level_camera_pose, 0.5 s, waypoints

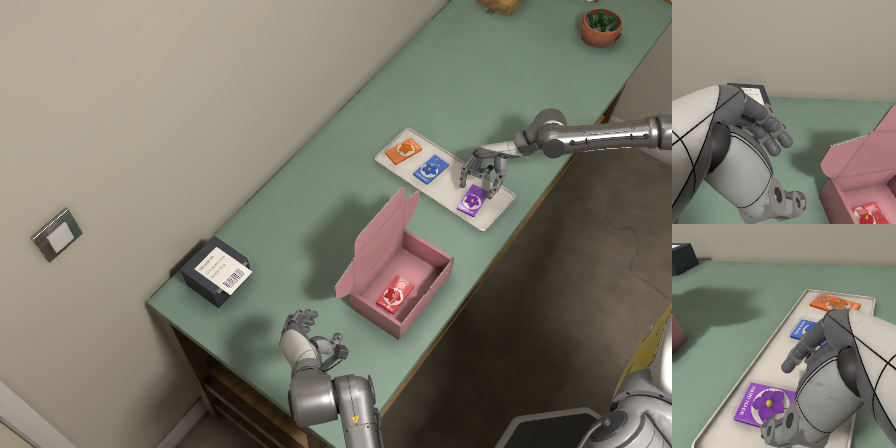R 321 1451 1067, -31 78 -55, -84 4 54, 35, tips 13 15 134, 16 87 136, 7 47 80, -11 44 72. L -57 1282 604, 45 67 59, 80 0 -60, 48, tips 13 -19 134, 25 -83 135, 6 -83 135, -11 -84 131. Base. Camera 1500, -2 83 55, 100 3 0
R580863517469578445416504554035t500500500i500500500m500500500r500500500 L486820401545567559580500440048t500500500i500500500m500500500r500500500 B500500500

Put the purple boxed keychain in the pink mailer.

R579870514469578446416504554035i500499500
